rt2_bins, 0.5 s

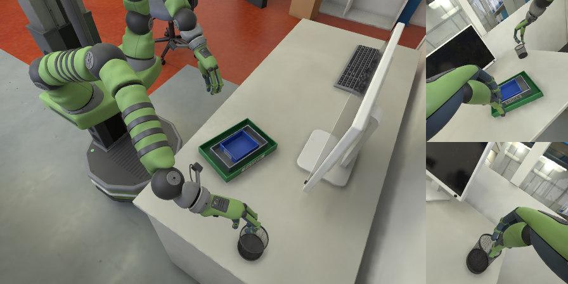R 918 -291 887, 36 11 -93, 89 27 38, 23, tips 15 22 147, 23 61 144, 6 60 144. L 571 73 951, 20 -6 -98, -94 27 -21, 18, tips 15 -25 146, 23 -58 144, 6 -58 144. Camera 996 -542 1578, -35 51 -79, 83 56 0

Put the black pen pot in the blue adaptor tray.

0 128 128 122 128 128 127 205 128 128 128 128 128 128 128 128 128 128 128 128 128 128 128 216 128 128 128 128 128 128 128 128 128
